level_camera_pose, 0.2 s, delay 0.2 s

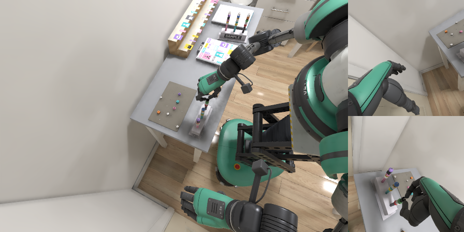R 83 599 330, 0 100 -1, -98 0 -22, 1, tips 18 34 107, 19 56 108, 6 43 68, -10 41 60, -21 41 54. L 42 521 -38, 0 100 0, 98 0 -22, 96, tips 15 12 123, 21 -106 124, 4 -106 125, -13 -107 122, -28 -104 102. Base. Camera 1537, -9 92 39, 100 10 0
R521650333500600499402500478001t500500500i500500500m500500500r500500500l500500500 L511630241500600500598500478096t500500500i500500500m500500500r500500500l500500500 B500500500

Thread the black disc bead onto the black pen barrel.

R521652333500600499402500478002t500499500i500502500r500500499
